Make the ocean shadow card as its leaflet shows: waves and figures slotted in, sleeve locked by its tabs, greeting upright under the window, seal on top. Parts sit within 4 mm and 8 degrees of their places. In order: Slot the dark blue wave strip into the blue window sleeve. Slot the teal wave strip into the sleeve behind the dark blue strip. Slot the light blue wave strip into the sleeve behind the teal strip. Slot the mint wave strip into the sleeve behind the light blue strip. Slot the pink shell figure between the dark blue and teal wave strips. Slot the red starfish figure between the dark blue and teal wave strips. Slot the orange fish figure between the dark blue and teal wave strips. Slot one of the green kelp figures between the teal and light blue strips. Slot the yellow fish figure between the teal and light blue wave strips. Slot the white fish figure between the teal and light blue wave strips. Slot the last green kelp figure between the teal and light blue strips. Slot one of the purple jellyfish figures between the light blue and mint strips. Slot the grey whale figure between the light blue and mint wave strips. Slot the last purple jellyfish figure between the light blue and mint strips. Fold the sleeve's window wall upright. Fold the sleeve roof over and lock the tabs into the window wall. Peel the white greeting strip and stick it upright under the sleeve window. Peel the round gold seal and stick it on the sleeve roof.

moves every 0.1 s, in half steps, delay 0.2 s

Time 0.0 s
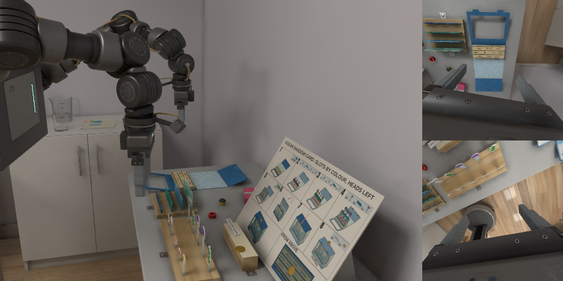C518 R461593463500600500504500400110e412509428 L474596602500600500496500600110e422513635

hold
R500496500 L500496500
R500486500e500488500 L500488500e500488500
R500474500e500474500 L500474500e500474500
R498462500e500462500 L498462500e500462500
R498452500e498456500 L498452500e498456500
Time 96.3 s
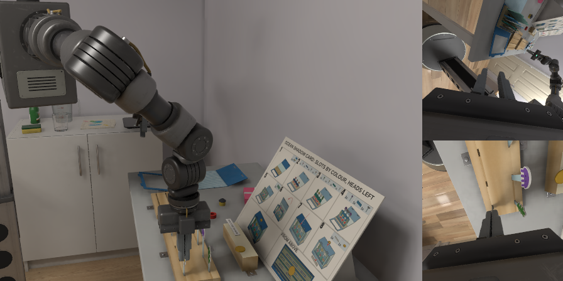C518 R485634452500600500597500524002e454521421 L432617642510556418532420449024e373534703

R496454526
R495464559
R491476587
R488488605
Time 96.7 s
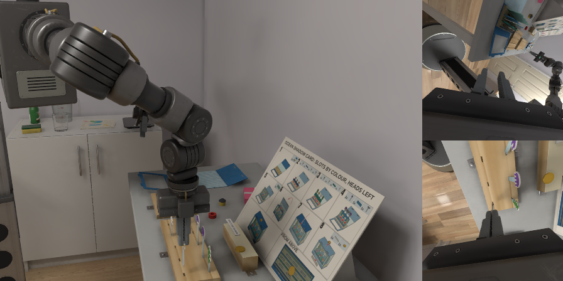C518 R484624454500600500597500524002e450519418 L432617642510556418532420449024e373534703

R485496614
R485498616500498500500
R485500614
R485502614e586510591
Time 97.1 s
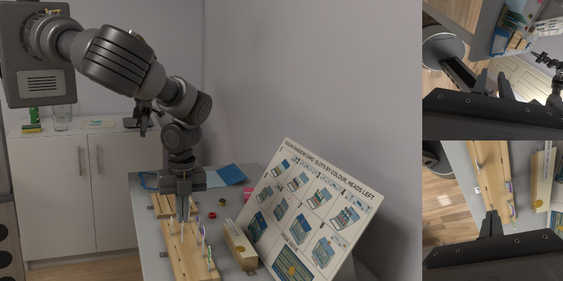C518 R482621474500600500597500524002e461520426 L432617642510556418532420449024e373534703

R485502616e584508602
R485500616e577510610
R485498616e570510617
R485498616e562508621
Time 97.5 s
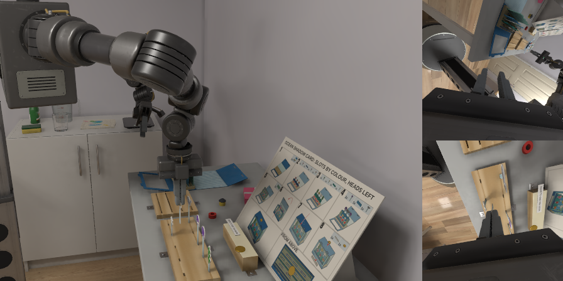C518 R479621498500600500597500525002e479522445 L432617642510556418532420449024e373535703

R487498613500498500500
R487498615
R487496615
R487494613
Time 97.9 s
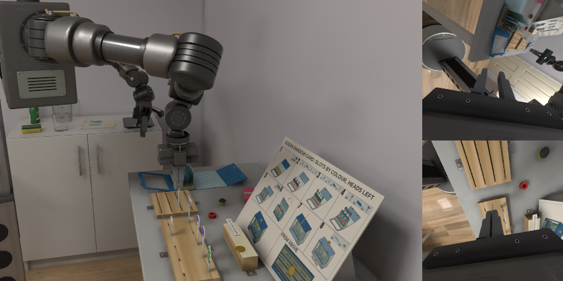C518 R476621522500600500597500526002e492524470 L432617642510556418532420449024e373535703

R489494613e514496619
R489492613
R489490615
R491490615502498500500
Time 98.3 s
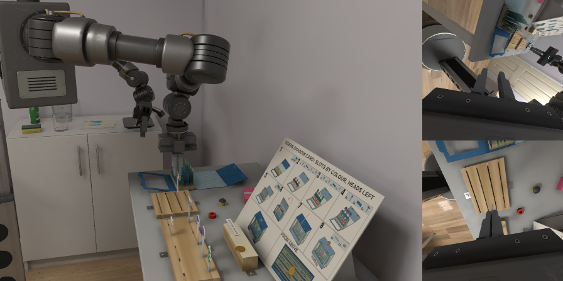C518 R474620546500600500597500526002e497525496 L432617642510556418532420449024e373535703

R493490615
R493490613e478480606
R495490615e471468613
R497492615e464476607
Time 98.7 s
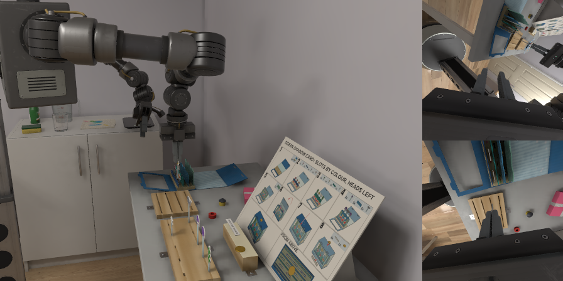C518 R472618570500600500596500527002e496525519 L432617642510556418532420449024e373535703

R498502606
R501514590
R503534566
R503554542
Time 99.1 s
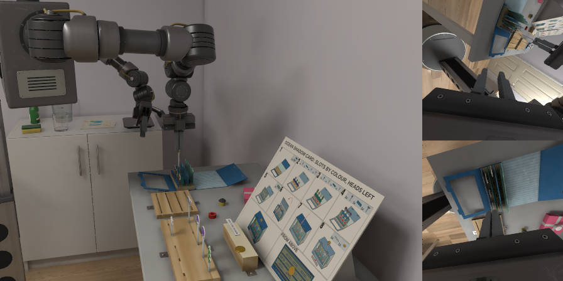C518 R471617593500600500596500527002e489521541 L432617642510556418532420449024e373534703

R504562522
R503552508
R502532500
hold
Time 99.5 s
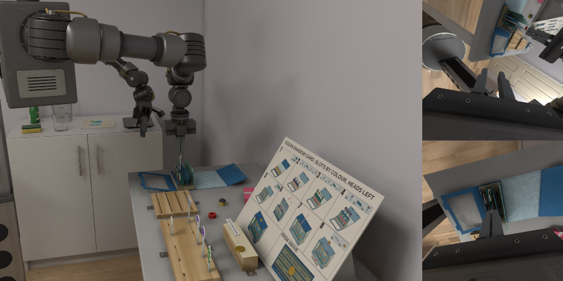C518 R472627604500600500596500527002e482528551 L432617642510556418532420449024e373534703

R500502498
hold
hold
R500500500
